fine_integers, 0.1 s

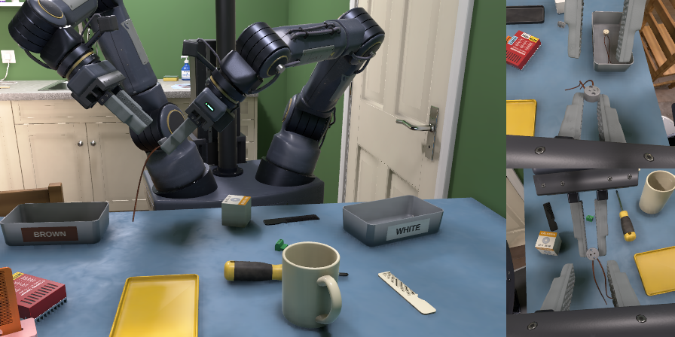R 405 -274 1137, 24 66 -71, 94 -34 -1, 36. L 426 -228 1101, -24 -66 -71, -94 34 0, 15. Base. Camera 1216 -346 1304, -90 31 -30, 32 95 0
40544,-27412,113738,-21009,-14671,-8526,3613,42578,-22800,110068,13992,-19976,5735,1513,0,0,0

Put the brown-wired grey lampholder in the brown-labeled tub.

37075,-30754,115395,-21869,-15165,-7734,3213,42671,-22191,110982,13984,-19984,5759,13,18,3,5
